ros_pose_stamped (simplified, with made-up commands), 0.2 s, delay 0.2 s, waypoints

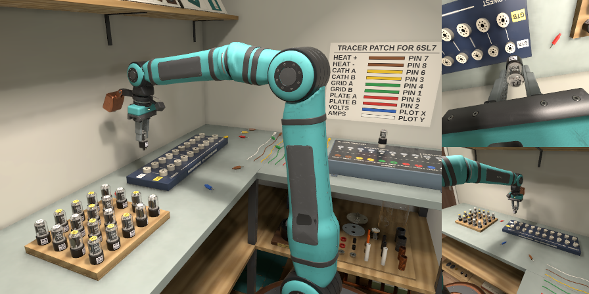R 634 -322 179, 13 -4 -99, 27 96 -1, 28. Base. Camera 227 745 514, 11 -94 -33, -99 -11 -2
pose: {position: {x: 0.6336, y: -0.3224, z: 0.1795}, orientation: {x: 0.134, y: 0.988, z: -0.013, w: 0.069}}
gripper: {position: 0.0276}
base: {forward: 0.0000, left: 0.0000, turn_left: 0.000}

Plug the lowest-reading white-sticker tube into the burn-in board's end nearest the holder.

pose: {position: {x: 0.6348, y: -0.3319, z: 0.1603}, orientation: {x: 0.135, y: 0.988, z: -0.013, w: 0.069}}
gripper: {position: 0.0000}
base: {forward: 0.0000, left: -0.0008, turn_left: 0.000}
